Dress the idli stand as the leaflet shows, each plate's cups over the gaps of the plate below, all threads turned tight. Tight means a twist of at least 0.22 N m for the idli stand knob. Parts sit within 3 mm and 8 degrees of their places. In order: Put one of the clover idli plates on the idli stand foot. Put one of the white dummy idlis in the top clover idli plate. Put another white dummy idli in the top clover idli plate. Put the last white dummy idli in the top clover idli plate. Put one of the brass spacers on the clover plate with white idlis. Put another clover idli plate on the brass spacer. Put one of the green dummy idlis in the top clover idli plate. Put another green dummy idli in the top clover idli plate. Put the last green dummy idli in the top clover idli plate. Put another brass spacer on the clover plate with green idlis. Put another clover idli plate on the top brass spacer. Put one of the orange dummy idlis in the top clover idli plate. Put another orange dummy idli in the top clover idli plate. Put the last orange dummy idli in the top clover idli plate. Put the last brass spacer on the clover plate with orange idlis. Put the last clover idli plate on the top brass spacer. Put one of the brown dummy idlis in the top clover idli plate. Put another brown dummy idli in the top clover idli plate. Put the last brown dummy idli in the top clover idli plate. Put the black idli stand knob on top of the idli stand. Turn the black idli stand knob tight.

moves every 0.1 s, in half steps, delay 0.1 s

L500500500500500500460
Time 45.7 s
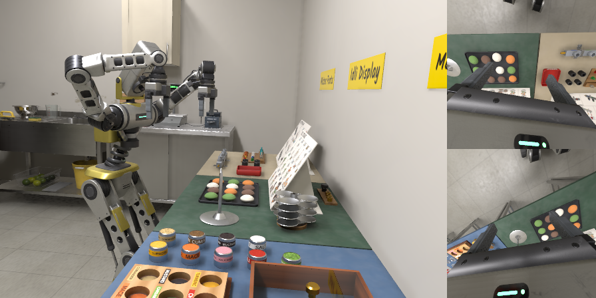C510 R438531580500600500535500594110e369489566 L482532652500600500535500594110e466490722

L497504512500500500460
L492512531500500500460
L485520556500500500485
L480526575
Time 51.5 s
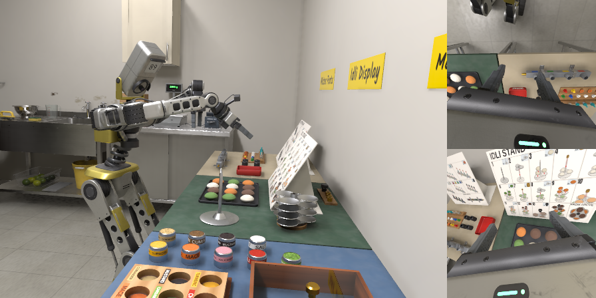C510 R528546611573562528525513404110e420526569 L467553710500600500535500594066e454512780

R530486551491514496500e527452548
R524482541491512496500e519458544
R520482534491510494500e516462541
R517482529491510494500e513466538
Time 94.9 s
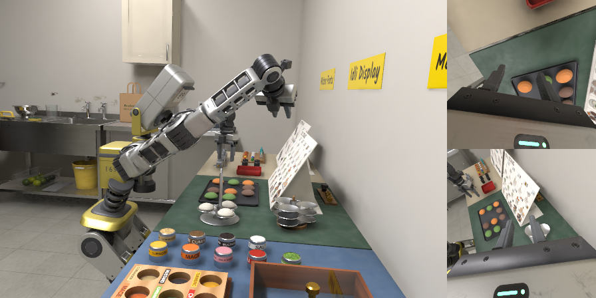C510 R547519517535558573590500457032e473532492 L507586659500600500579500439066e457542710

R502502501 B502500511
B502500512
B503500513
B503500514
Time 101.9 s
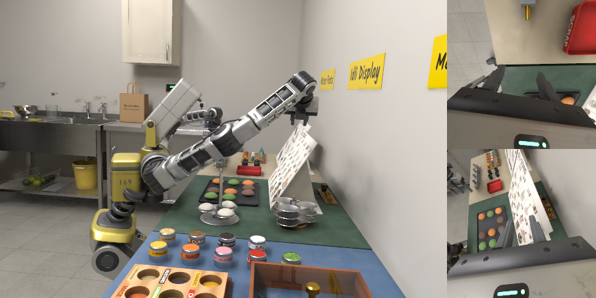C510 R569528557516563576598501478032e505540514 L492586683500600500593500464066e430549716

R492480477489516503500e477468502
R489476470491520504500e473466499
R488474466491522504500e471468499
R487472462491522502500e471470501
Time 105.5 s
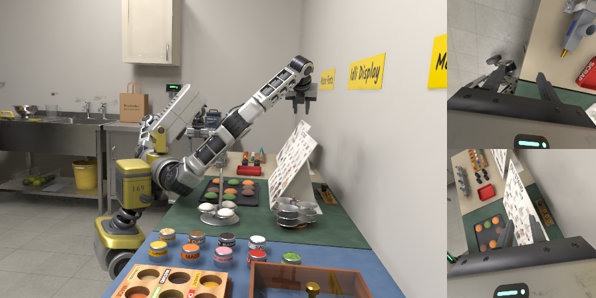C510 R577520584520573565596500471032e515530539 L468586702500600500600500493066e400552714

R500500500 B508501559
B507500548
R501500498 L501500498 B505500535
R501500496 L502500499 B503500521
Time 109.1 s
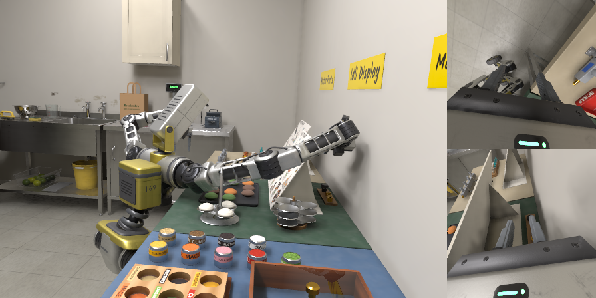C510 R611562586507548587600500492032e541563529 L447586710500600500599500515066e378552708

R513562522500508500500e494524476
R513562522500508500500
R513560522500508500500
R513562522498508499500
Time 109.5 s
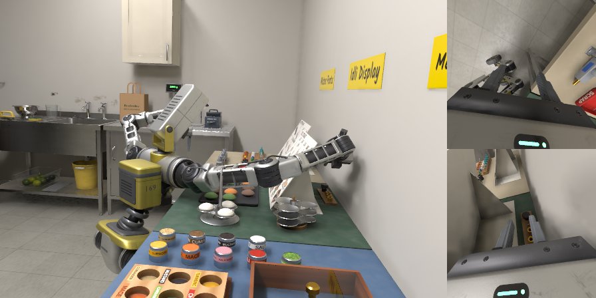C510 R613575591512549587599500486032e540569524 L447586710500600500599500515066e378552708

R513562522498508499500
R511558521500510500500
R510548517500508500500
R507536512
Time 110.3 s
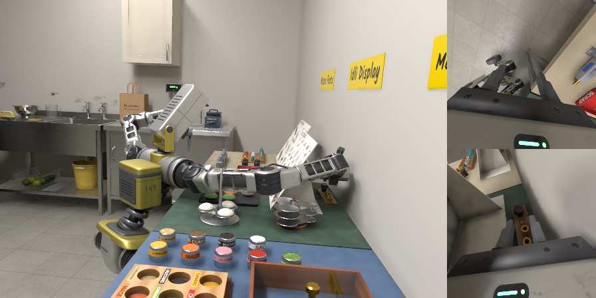C510 R616590597518549585598500479032e540574523 L447586710500600500599500515066e378552708

R502516507
R504534516
R505548520
R504550518498498499500
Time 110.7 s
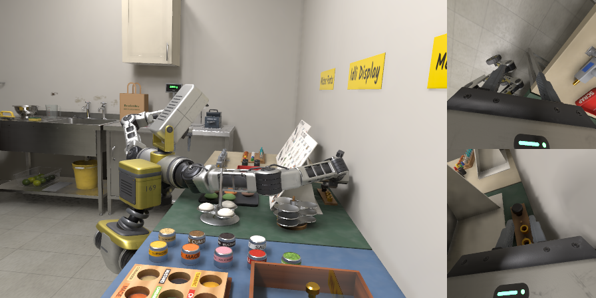C510 R617595599518549585598500479032e541574523 L447587710500600500599500515066e378552708

R501544511
R500534506
R501518502
hold
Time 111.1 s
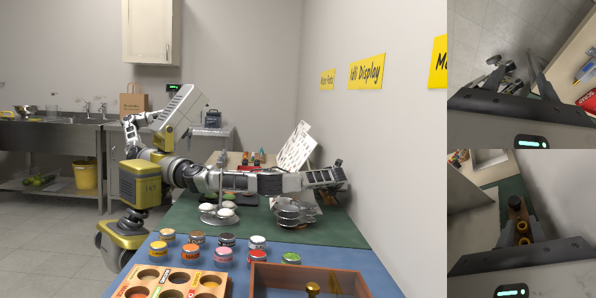C510 R617604601518550585598500480032e542576525 L447586710500600500599500515066e378552708

R500500500
hold
R500500500499500502468
hold
R500500500500500500500
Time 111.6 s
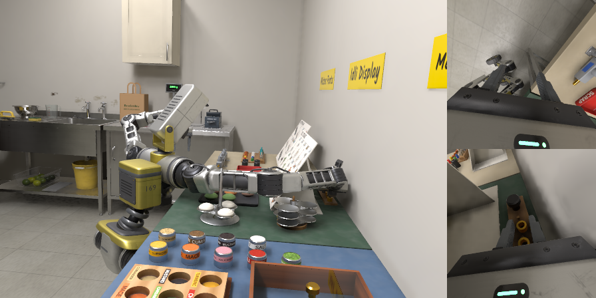C510 R617604601517550585598500480019e542576525 L447586710500600500599500515066e378552708

hold
R498496499
R499478496
R498454491
R495436480
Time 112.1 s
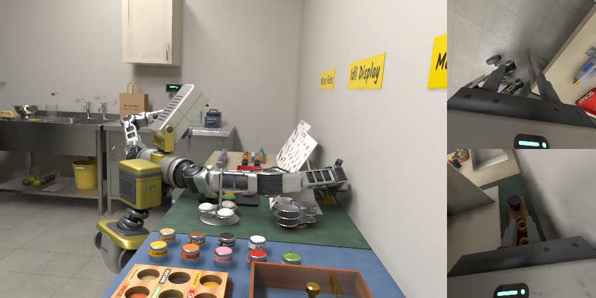C510 R617602601517550585598500480019e542576525 L447587710500600500599500515066e378552708

R491424471502498501500
R488418466502494501500
R488416468500492500500
R485414469500490500500
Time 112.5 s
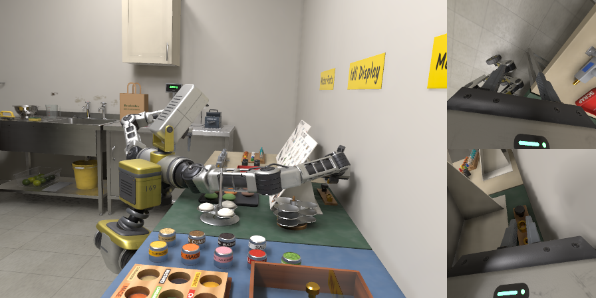C510 R615586595516549586598500482019e540573523 L447586710500600500599500515066e378552708

R483412469500490500500
R483412469500490500500
R484412473501490498500e503454530
R488412482e503446538
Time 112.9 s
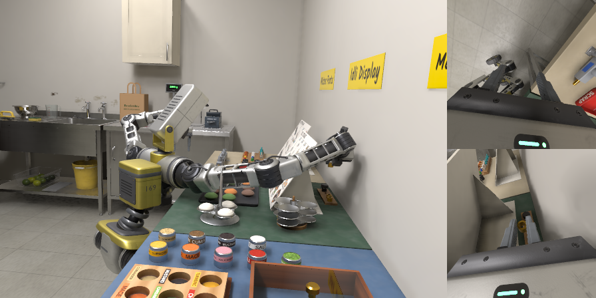C510 R611565587509549587599500490019e541564529 L447586710500600500599500515066e378552708

R491408494502500501500
R495410511499504502500
R491414527496508501500
R472428544490506499500
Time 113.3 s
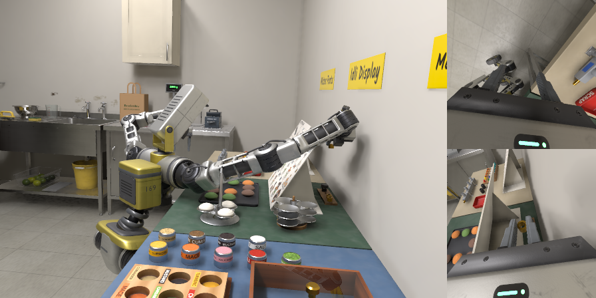C510 R610547586508549587600500490019e542555538 L447586710500600500599500515066e378552708

R452442556485502500500
R442452563485498502500
R437456566483496502500
R435456566481496501500
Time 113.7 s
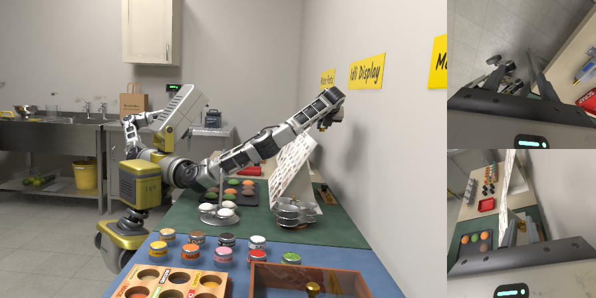C510 R601534598510557581599500488019e539546543 L447586710500600500599500515066e378552708

R436456564481496501500
R440458563482496504500
R446462556485498502500
R455472544487498501500
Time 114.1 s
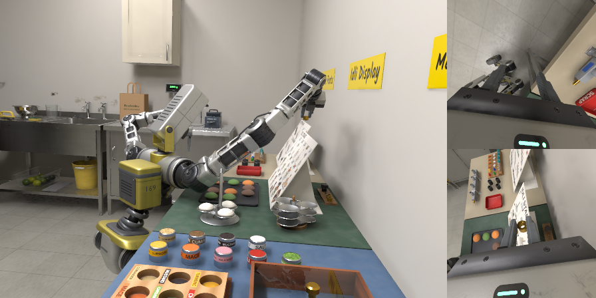C510 R587524612507568573600500491019e534536553 L447586710500600500599500515066e378552708

R470480529491498502500
R486490515
hold
hold
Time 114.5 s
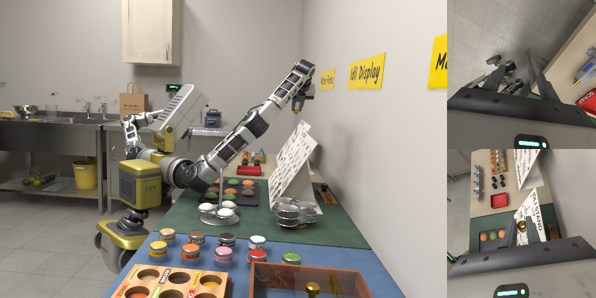C510 R580519619505573568600500492019e531531563 L447587710500600500599500515066e378552708

hold
B499500500
B491500497
B477500493
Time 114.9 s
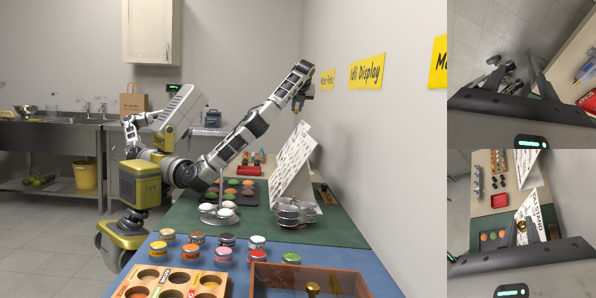C510 R580519619505573568600500492019e531531563 L447587710500600500599500515066e378552708

B461500488
B451501485
B447501484
B449501485
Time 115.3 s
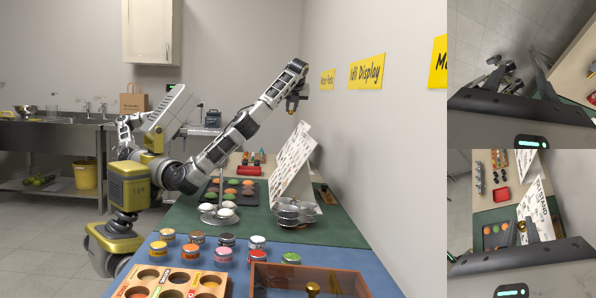C510 R569520604507573568599500489019e518531550 L440586700500600500599500511066e371552700

B458500488
B471500492
B488500496
B499500495
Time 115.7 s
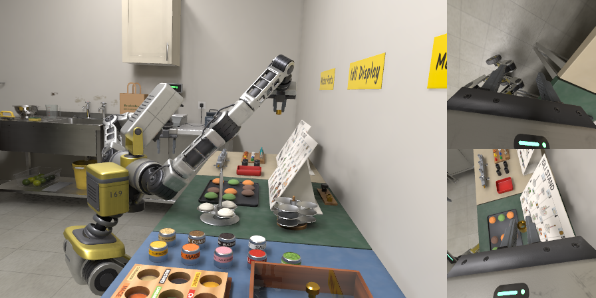C510 R554519586510573568599500485019e502531533 L429586686500600500600500507066e360552689

B503500487
B501500477
B500500467
R501498498 L502500499 B499500458
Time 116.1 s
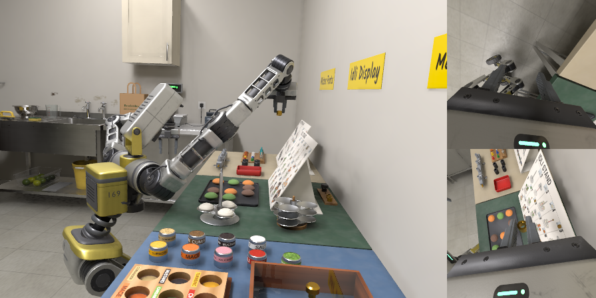C510 R556520581512573567598500481019e501531531 L434587686500600500600500504066e365552691

R501500498 B499500450
B500500442
R499500496500502500500 B500500436
R501500498 B500500430
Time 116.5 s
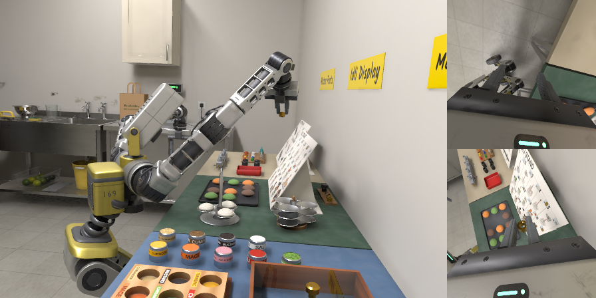C510 R555519558522573564594500467019e493531517 L450587681500600500599500489066e383552696

B500500426
B500500423
B500500421
B500500420
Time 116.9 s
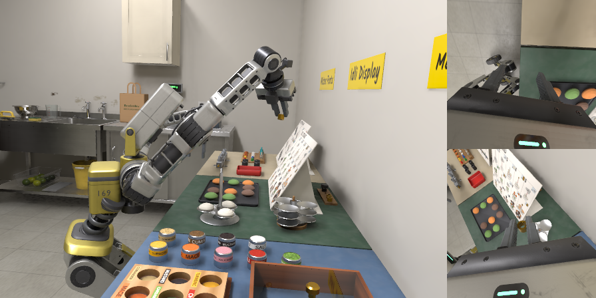C510 R547519525536573558584500446019e478531498 L473587668500600500594500467066e411552698

B500500421
R500500500 B500500424
B500500427
B500500432
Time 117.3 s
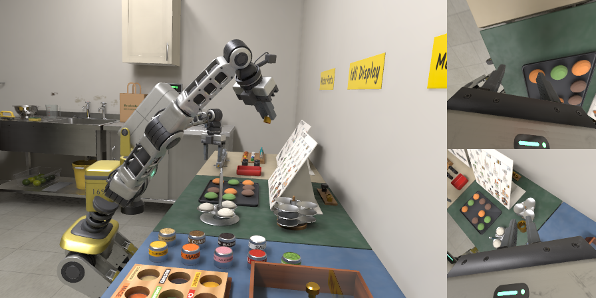C510 R529519489551573546567500426019e452531481 L495587647500600500582500443066e447552691

B500500437
B500500444
B500500452
R501500502 B500500461
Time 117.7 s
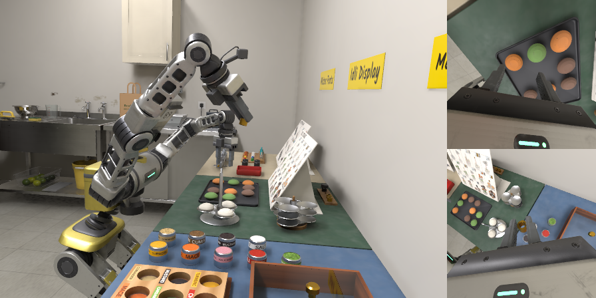C510 R513519470557573537553500415019e439531475 L506587631500600500571500430066e462552684

B500500469
L499500502 B500500479
B500500489
R501500502 L499500502
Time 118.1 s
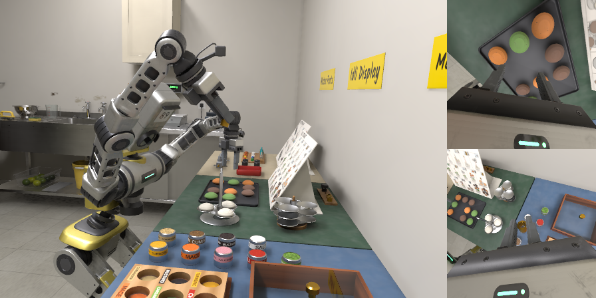C510 R503519460561573531545500411019e429531473 L511587621500600500564500423066e473552678

hold
hold
hold
hold
R500490500e500490500 L500490500e500490500
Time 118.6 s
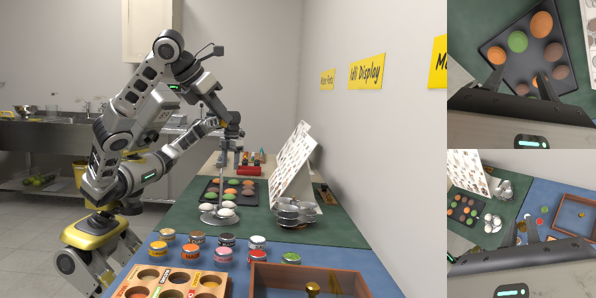C510 R502519460561573530544500410019e429531473 L511587621500600500564500423066e473552678

R500474500e500474500 L500476500e500476500
R500460500e505460505 L500460500e500462500
R500450500e520454520 L500450500e501456498
R500450500e526454525 L500450500e501454498
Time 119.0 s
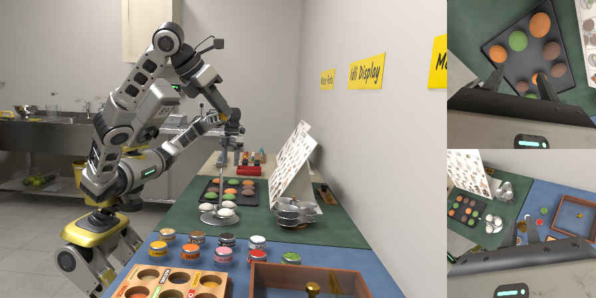C510 R502514460561573530544500410019e429526473 L511581621500600500564500423066e473547678

R500456500e517456515 L500456500e500458500
R500458500e507460506 L500460500e500460500
R501460498e499460498 L500462500e500460500
R500468500e477464477 L500468500e499462502
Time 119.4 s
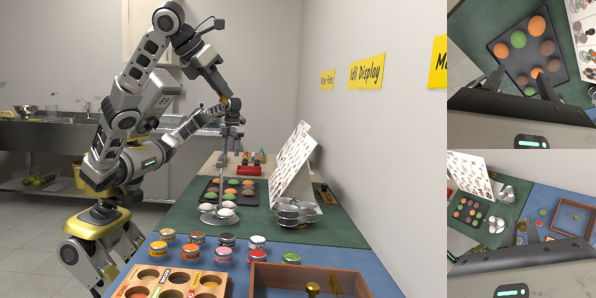C510 R502504460561573530544500410019e433517477 L512571621500600500564500423066e473538678

R500480500e465476466 L500482500e499472504
Le501490502
L500500500
hold
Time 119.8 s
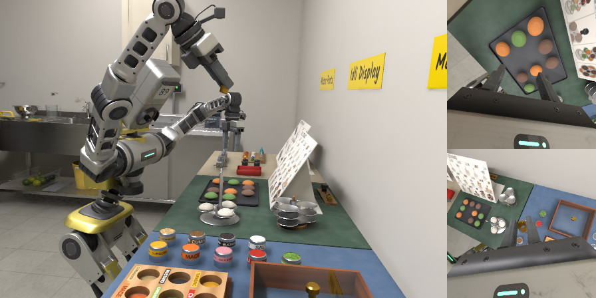C510 R502499460561573530544500410019e428511472 L511566620500600500564500423066e473532678

hold
hold
R498516516502492499500
R495534536505484497500
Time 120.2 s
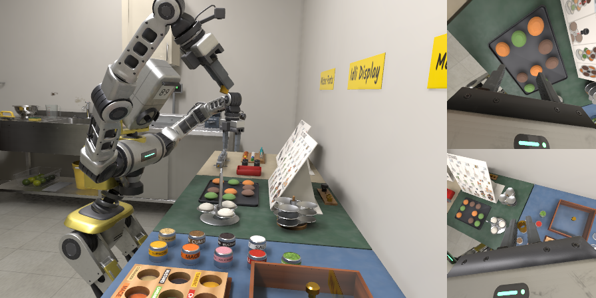C510 R502499460561573530544500410019e428511472 L511567621500600500564500423066e473532678

R489552551508476494500
R487562565508470492500
R485570575508466492500
R484572578510464494500e466552458
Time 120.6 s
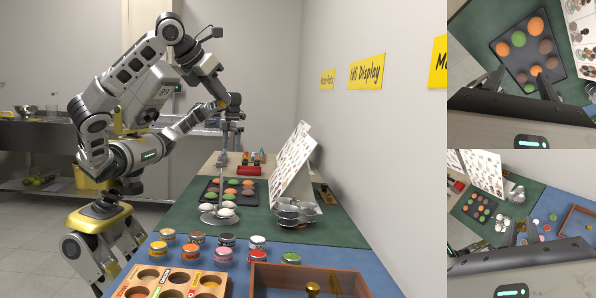C510 R501510470558569543559502419019e417520459 L511566620500600500564500423066e473532678

R484574578510464494500e474548466
R484576576510464492500e481550470
R484576576510464492500e488548476
R482574576512464493500
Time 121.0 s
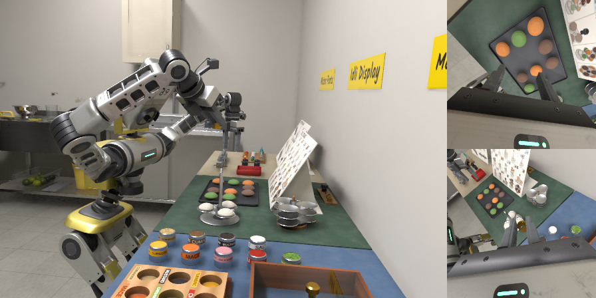C510 R497528490546562564580503440019e410534450 L511567621500600500564500423066e473532678

R482572576510464492500
R483572574510464492500
R484572570510466492500
R485566564508470494500
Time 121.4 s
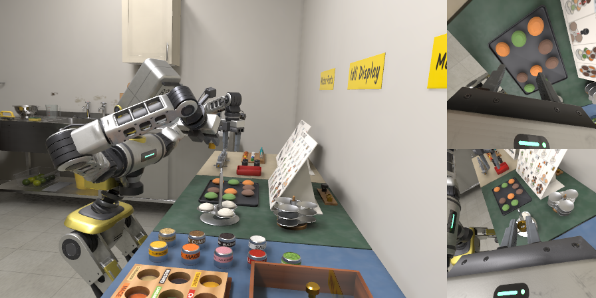C510 R493544506530554579593502464019e412542447 L511566621500600500564500423066e473532678

R487552550507476496500
R490536537505482497500e511508499
R495518519e506498502
hold
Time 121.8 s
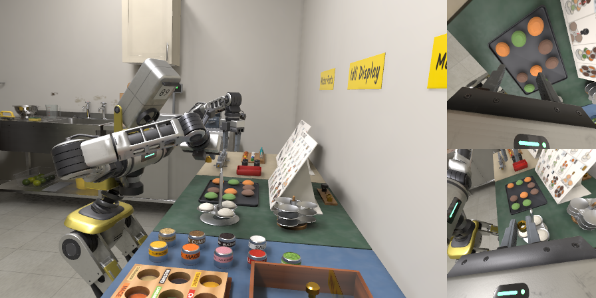C510 R491554516519550585598500478019e414544447 L511566620500600500564500423066e473532678

R500500500500500500500
hold
R502500501
R512500516
R526500536
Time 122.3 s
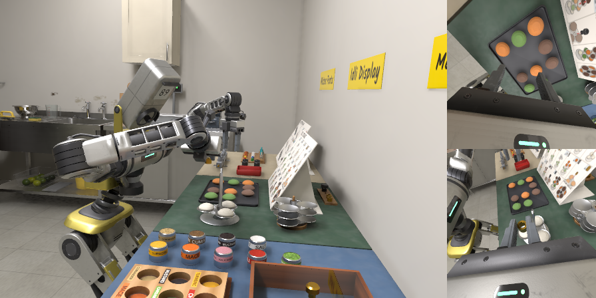C510 R491555517518550585598500479019e414544447 L511566620500600500564500423066e473532678

R542504554
R548508562
R538516551
R523526531501500498500e526496511
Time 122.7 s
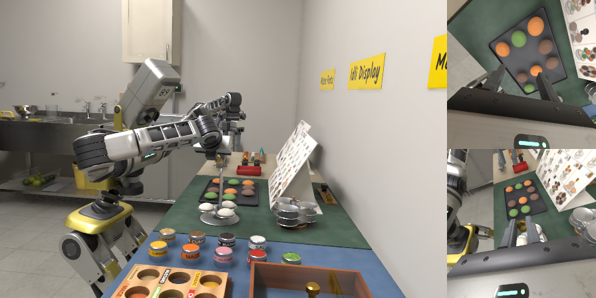C510 R499556529517550585598500480019e424541450 L512566621500600500564500423066e473532678

R511526513
R503520505
R500518500
R501516498
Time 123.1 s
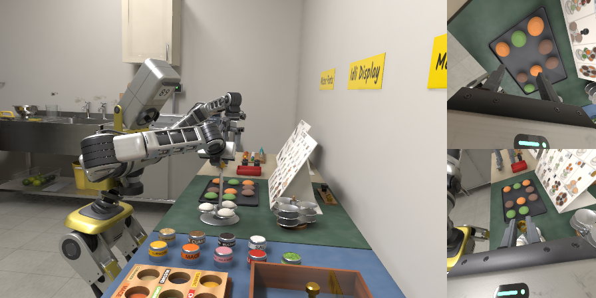C510 R502562531518550585598500480019e428541452 L511566621500600500564500423066e473532678

R500510500
hold
hold
hold
R501514498
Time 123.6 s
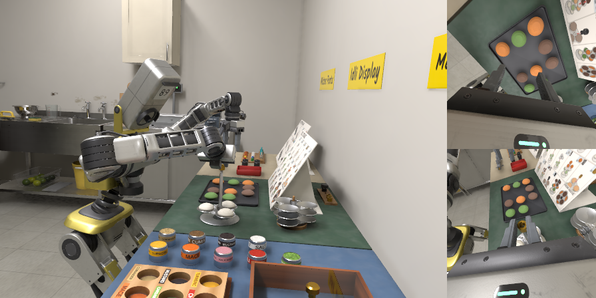C510 R502563532518550585598500480019e428542451 L511566621500600500564500423066e473532678

R501532498
R500548500
R500558500
R501572498e503524495
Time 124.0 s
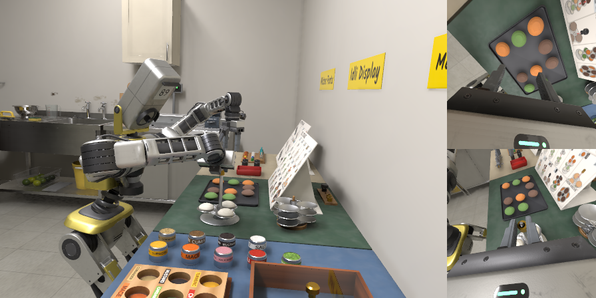C510 R501569532518549585598500480019e428545451 L511566621500600500564500423066e473532678

R501584498e505526495
R501584498
R500576500
R500556500
